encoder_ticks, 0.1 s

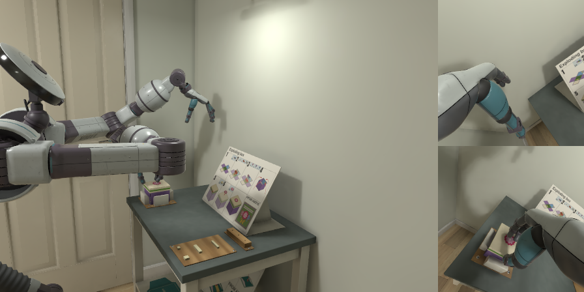R joints 122 5 -92 115 49 -97 100, 574 248 917, 5 1 -100, 99 13 5, 47, tips 21 24 153, 34 92 154, 9 92 155. L joints 116 49 -47 81 62 -93 20, 873 411 1178, 0 0 -100, -100 0 0, 119, tips 22 14 152, 30 -130 154, 6 -130 154. Torso joints 350. Base. Camera 351 -1244 1400, 35 91 -21, 93 -36 2
3432,2106,1005,3353,2607,949,3190,47,21,24,153,34,92,154,9,92,155,3370,2607,1519,2968,2756,995,2281,119,22,14,152,30,-130,154,6,-130,154,350,0,0,2048

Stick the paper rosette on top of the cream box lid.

3426,2105,999,3354,2602,950,3193,47,21,24,154,34,92,154,9,92,155,3370,2607,1519,2968,2756,995,2281,119,22,14,152,30,-130,154,6,-130,154,351,0,0,2048
